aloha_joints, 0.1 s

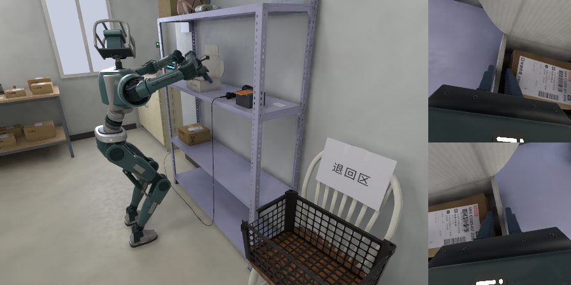R joints 112 34 -93 97 -105 83 66, 571 -134 1088, 60 -4 -80, -4 -100 2, 27. L joints 97 24 -73 95 -119 94 64, 571 71 1089, 64 0 -77, -2 -100 -1, 26. Torso joints 333. Base. Camera -317 -1678 1406, 47 79 -40, 85 -52 -3
[1.698, 0.419, -1.283, 1.659, -2.080, 1.641, 1.125, 0.24, 1.962, 0.587, -1.619, 1.690, -1.824, 1.449, 1.148, 0.24, 0.333, 0.000, 0.000, 0.000]

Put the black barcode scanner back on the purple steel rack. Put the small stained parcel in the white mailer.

[1.673, 0.420, -1.289, 1.683, -2.097, 1.610, 1.140, 0.27, 1.940, 0.588, -1.620, 1.707, -1.831, 1.422, 1.162, 0.28, 0.333, 0.000, 0.000, 0.000]
